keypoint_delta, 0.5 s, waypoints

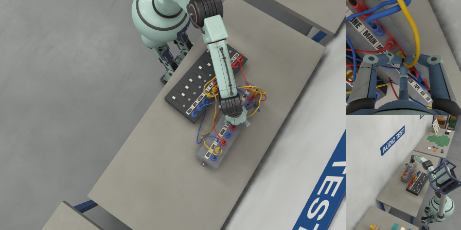R 303 1156 222, 34 94 -5, -17 1 -98, 7, tips 0 -12 134, 8 6 132, -10 7 134. Base. Camera 2143, 0 98 21, 100 0 0

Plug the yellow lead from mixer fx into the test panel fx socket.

R502520498502500510499501490t500522480i475485472m528483470 B500500500
